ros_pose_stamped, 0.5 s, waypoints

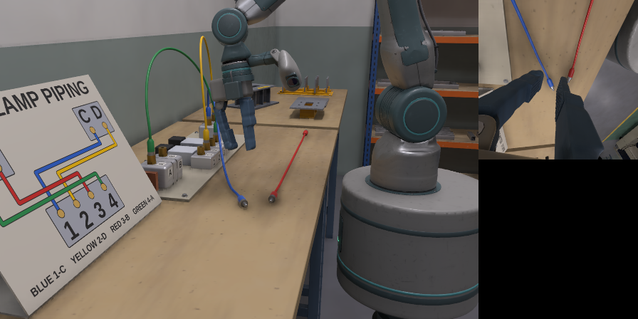R 352 208 113, -20 12 -97, -98 -1 20, 27. Base. Camera 21 1154 374, 33 -90 -28, -94 -35 0
pose: {position: {x: 0.3525, y: 0.2083, z: 0.1131}, orientation: {x: 0.703, y: -0.701, z: -0.113, w: 0.030}}
gripper: {position: 0.0272}
base: {forward: 0.0000, left: 0.0000, turn_left: 0.000}

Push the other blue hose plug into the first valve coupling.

pose: {position: {x: 0.3316, y: 0.2646, z: 0.0651}, orientation: {x: 0.881, y: -0.466, z: -0.037, w: 0.067}}
base: {forward: 0.0007, left: -0.0009, turn_left: 0.000}
